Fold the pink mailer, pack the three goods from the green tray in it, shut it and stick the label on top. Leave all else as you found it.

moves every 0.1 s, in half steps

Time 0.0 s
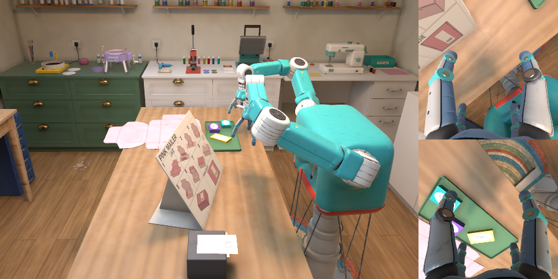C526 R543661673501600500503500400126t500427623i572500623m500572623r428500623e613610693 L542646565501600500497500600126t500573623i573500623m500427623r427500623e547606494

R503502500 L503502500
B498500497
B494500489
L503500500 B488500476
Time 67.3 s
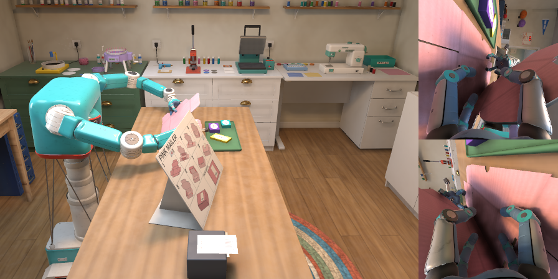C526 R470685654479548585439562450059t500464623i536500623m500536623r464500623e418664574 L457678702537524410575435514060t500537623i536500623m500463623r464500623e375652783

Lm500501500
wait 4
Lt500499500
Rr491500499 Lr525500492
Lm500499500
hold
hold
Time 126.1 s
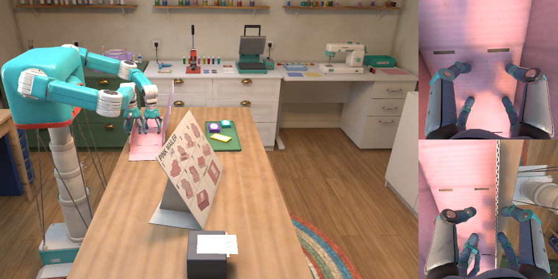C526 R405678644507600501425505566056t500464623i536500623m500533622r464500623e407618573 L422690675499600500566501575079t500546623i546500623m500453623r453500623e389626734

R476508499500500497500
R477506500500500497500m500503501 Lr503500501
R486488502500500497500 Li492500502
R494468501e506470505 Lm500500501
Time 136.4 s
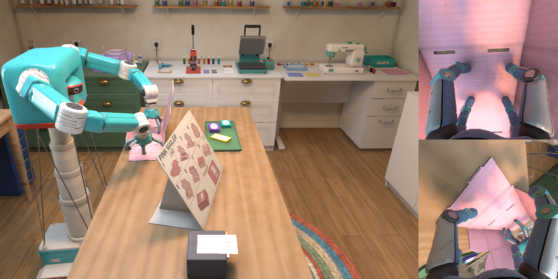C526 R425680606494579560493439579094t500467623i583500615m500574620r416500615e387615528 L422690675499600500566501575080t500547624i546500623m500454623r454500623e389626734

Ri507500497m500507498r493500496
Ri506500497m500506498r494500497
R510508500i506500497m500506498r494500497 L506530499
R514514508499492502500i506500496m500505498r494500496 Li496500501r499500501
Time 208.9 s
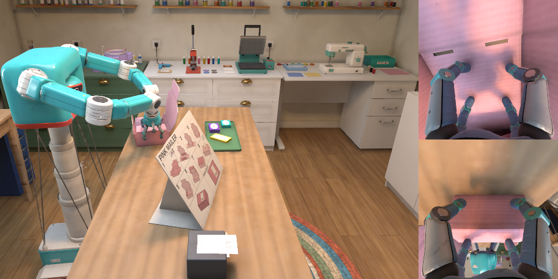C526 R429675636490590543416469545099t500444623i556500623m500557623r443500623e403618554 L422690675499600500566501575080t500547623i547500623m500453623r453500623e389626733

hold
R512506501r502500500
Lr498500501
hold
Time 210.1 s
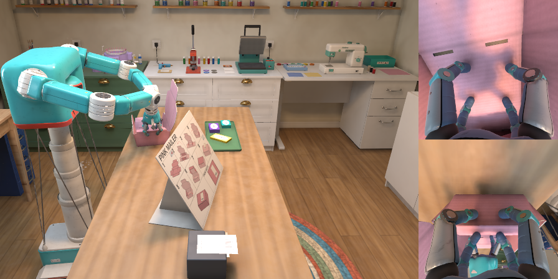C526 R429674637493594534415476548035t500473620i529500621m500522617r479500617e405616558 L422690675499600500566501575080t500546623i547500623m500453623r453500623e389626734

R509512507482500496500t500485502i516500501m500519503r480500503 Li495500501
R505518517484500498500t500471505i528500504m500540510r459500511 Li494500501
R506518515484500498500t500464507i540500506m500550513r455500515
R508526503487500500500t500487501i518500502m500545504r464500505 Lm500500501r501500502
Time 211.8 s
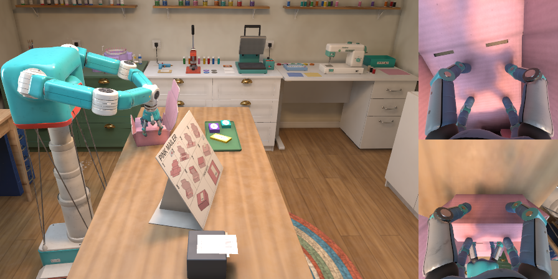C526 R429674639495597524415483550082t500454623i547500623m500549622r449500623e407613564 L422690675499600500566501575080t500546623i546500623m500453623r452500623e389626734

Rm500481499r515500499
Rm500481499r515500499 L511506499500500500500
Rr515500499 Lr507500501
Lr504500500
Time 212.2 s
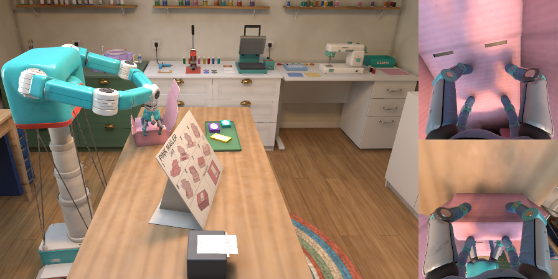C526 R429674640494597525415482549078t500454623i547500623m500546623r453500623e407613564 L422690676499600499566501575078t500546623i543500624m500454623r457500624e389626734

Rm500483499 Li501500500m500499500r499500499
L510506497i502500500m500499500r497500499
Rm500485500r511500500 Li503500500
hold
Li503500500
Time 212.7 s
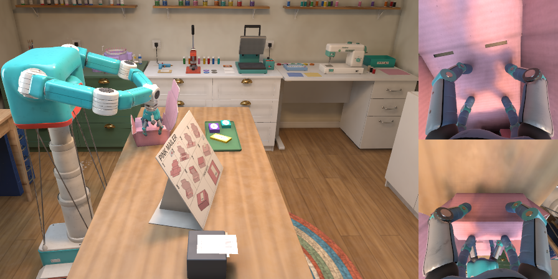C526 R429674640494597525415482549077t500454623i547500623m500544623r456500623e407613564 L422690676499600499566501575079t500546623i545500624m500454623r454500623e389625734

Rm500487500 Li503500500
R511526493r509500500 Lt500508500i512500499m500492500r492500500
R511530493m500488499 L508504496t500517500i522500498m500484500r483500500
Rr508500500 L508506499502494501500t500522500i525500499m500478500r478500500
Rm500489499 L511512506503486502500i516500500
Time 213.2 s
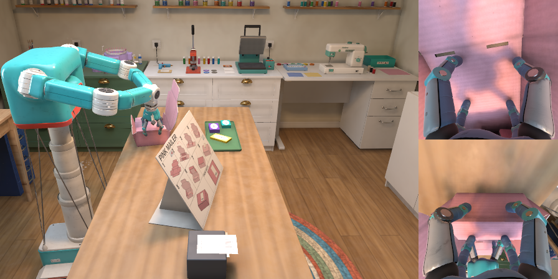C526 R429674640494597525415482549077t500454623i547500623m500544623r456500623e407613564 L422690676499600500564501577114t500564624i567500623m500437624r437500624e389625734

Rr507500500 L513508510502480501500t500509499
L515492510501478498500t500506499
Rm500490500r506500500 L504472514498484503500i499500500r498500500
L483450522492498517500t500504499r499500500
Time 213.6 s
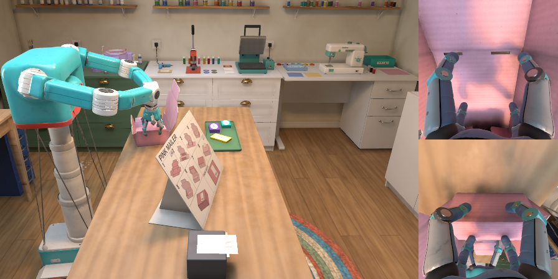C526 R429674640495597525415482549077t500454623i547500623m500544623r456500623e407613564 L421685680497600499553503584126t500571623i570500623m500431623r430500623e389624737

Rm500491500r505500500 L457436532488510521500t500500499
L439430538484518513500t500499500
Rr504500500 L424434545482522506500
Rm500492500 L411444545485526503500t500499501
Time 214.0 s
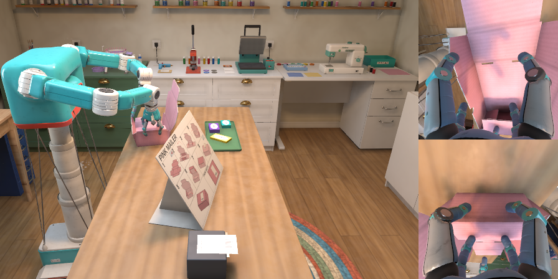C526 R429674640494597525415482549077t500454623i547500623m500544623r456500623e407613564 L405669689489599488564516575126t500570623i569500623m500431623r430500623e384619755

L401460542489528501500
Rm500493501r503500501 L393478538493528505500
L394498534500524510500
Rm500494501r502500501 L405518527506518512500
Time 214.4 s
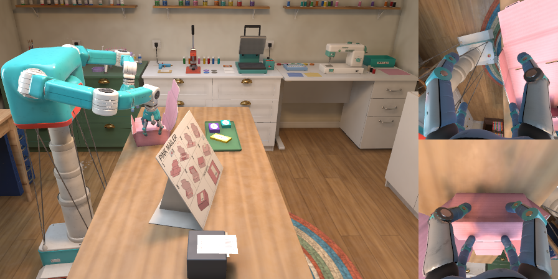C526 R429674640494597525415482549077t500454623i547500623m500544623r456500623e407613564 L381665697483598488576520562125t500569623i569500623m500431623r430500623e374617770

L425536525510510510500
L447548525511502506500
Rm500495501r501500501 L468560528511496499500
L486570530510490490500
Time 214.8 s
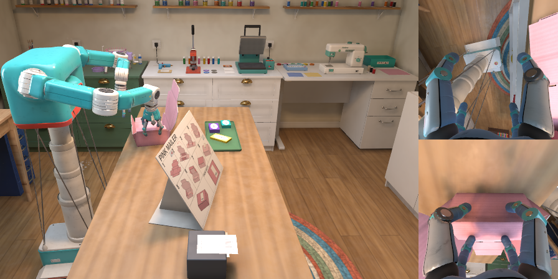C526 R429674640494597525415482549077t500454623i547500623m500544623r456500623e407613564 L370674702481598495576517562125t500569623i569500623m500431623r430500623e368621775

Rm500496501r500500501 L502574532510486480500
L514576534510484472500
L517560526506488477500
Rm500497501r499500501 L513530513503494490500
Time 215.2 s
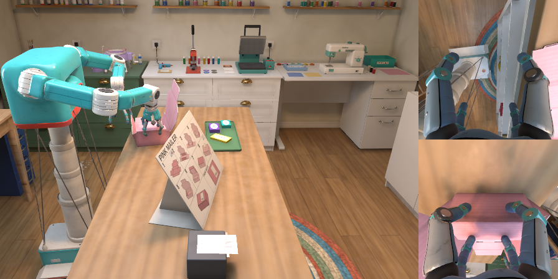C526 R429674640495597525415482549077t500454623i547500623m500544623r456500623e407613564 L371688709499600500571501571125t500569623i569500623m500431623r430500623e361626779

hold
Rm500498501r498500501
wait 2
Rm500498501r497500501
L507508501
Rm500499502r497500502 L509508502
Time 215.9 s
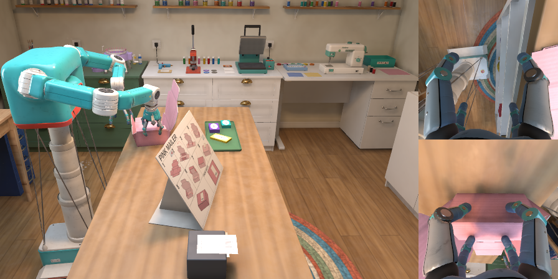C526 R429674640495597525415482549078t500454623i547500623m500545623r455500623e407613564 L371689710500600500570500571125t500569623i569500623m500431623r430500623e360627779

hold
hold
Rm500499501r497500501 L504506501
R507530495 L509506502
L525500507500502500500
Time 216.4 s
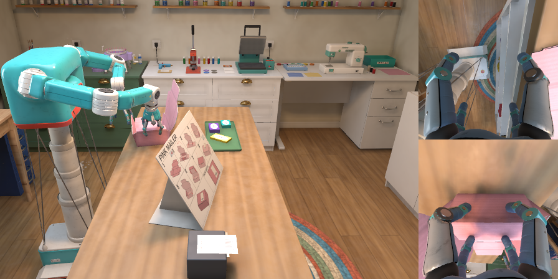C526 R429674639495597525415482550079t500454623i547500623m500546623r454500624e407613564 L371689710500600500570500571125t500569623i569500623m500431623r430500623e360627779

L543492511500504500500
Rm500499501 L551490512502510501500
Rr498500500 L553492514502516501500
L555492511500520500500e503476505
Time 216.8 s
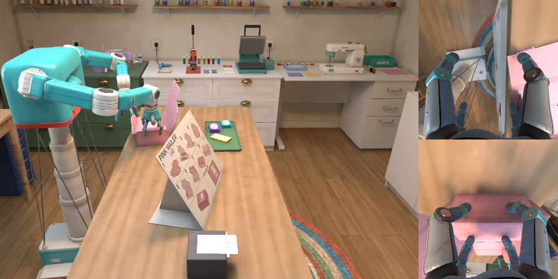C526 R429674639495597525415482550079t500454623i547500623m500546623r453500624e407613564 L380686712500600500575500566125t500569623i569500623m500431623r431500623e362623779

Rm500499501r498500500 L556492506500524500500e508474503
L556494501502526501500
Rm500499501 L555496495502530501500
Rr499500500 L554496489500532500500
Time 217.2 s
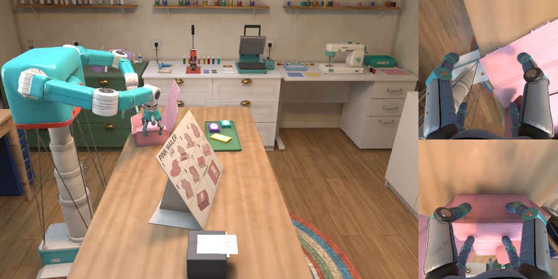C526 R429674639494597525415482550079t500454623i547500623m500546623r452500623e407613564 L391684713500600501587500549125t500569623i569500623m500431623r431500624e367620776

R505528497491500498500 L554498484500534500500
L551498477500536500500
Rr501500500 L548500472500536500500r498500499
L540504465500532500500
